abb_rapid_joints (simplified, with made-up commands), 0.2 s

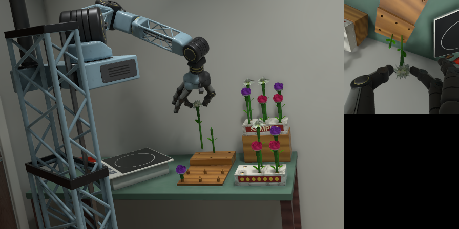R joints -52 82 -66 129 -60 -88 -44, 606 73 285, 28 39 -88, -79 62 3, 40, tips 0 -33 176, 30 99 174, 0 31 178, -30 101 173. Torso joints 845. Camera -715 -1321 666, 63 75 -21, 74 -66 -13
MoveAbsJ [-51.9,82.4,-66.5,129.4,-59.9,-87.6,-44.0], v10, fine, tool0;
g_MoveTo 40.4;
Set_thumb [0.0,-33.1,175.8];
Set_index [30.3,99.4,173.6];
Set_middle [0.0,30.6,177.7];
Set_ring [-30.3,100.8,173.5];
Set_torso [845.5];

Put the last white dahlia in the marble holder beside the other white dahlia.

MoveAbsJ [-53.1,81.4,-65.7,132.4,-56.6,-84.0,-37.6], v60, fine, tool0;
g_MoveTo 25.6;
Set_thumb [0.0,-28.4,174.4];
Set_index [30.3,99.5,173.5];
Set_middle [0.0,23.3,175.4];
Set_ring [-30.3,101.4,173.8];
